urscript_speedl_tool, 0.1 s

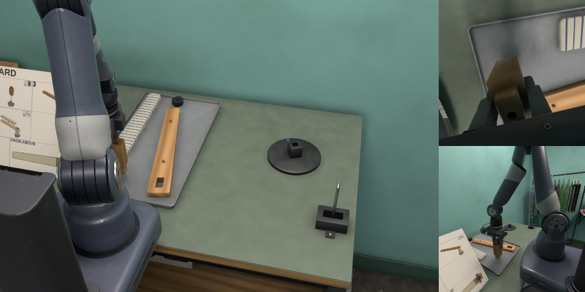R -311 886 1054, -1 100 0, 12 0 99, 36. Base. Camera 1008, -1 64 77, 100 2 0

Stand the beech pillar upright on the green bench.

speedl(in_tool([-0.211, -0.040, -0.093, 0.00, 0.00, 0.00]), a=5)
rq_move(255)
set_base([0.000, 0.000, 0.00])
